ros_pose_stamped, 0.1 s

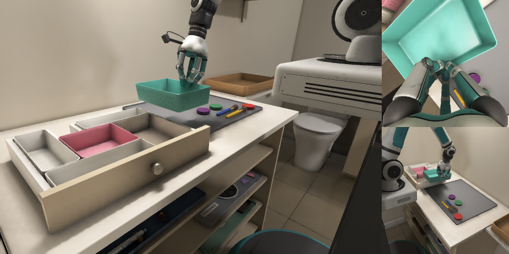R 491 134 956, 0 32 -95, -1 -95 -32, 12, tips 0 -11 145, 8 -1 151, 6 14 146, -9 13 147, -10 -3 147. Base. Camera -16 703 1103, 59 -71 -38, -76 -65 4
pose: {position: {x: 0.4913, y: 0.1345, z: 0.9559}, orientation: {x: -0.987, y: 0.006, z: 0.000, w: 0.160}}
gripper: {position: 0.0120}
thumb: {thumb_x: 0.0000, thumb_y: -0.0108, thumb_z: 0.1453}
index: {index_x: 0.0076, index_y: -0.0014, index_z: 0.1506}
middle: {middle_x: 0.0064, middle_y: 0.0140, middle_z: 0.1464}
ring: {ring_x: -0.0088, ring_y: 0.0132, ring_z: 0.1466}
little: {little_x: -0.0101, little_y: -0.0030, little_z: 0.1473}
base: {forward: 0.0000, left: 0.0000, turn_left: 0.000}

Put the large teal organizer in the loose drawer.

pose: {position: {x: 0.4682, y: 0.1836, z: 0.9570}, orientation: {x: -0.986, y: 0.006, z: 0.001, w: 0.164}}
gripper: {position: 0.0000}
thumb: {thumb_x: 0.0000, thumb_y: -0.0084, thumb_z: 0.1439}
index: {index_x: 0.0010, index_y: 0.0033, index_z: 0.1470}
middle: {middle_x: 0.0055, middle_y: 0.0076, middle_z: 0.1435}
ring: {ring_x: -0.0057, ring_y: 0.0086, ring_z: 0.1440}
little: {little_x: -0.0061, little_y: 0.0001, little_z: 0.1446}
base: {forward: -0.0002, left: 0.0000, turn_left: 0.000}
